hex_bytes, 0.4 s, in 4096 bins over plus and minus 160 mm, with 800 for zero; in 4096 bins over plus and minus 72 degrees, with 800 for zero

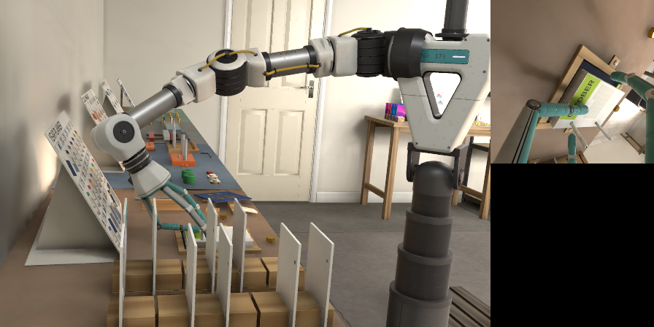R -100 408 1146, 56 82 12, 80 -58 16, 108, tips 0 23 184, 69 39 200, -68 39 200. Base. Camera 1222, 1 19 98, 100 -6 0

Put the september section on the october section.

7F492964D80A80580363A800800800800800800800800800800800800
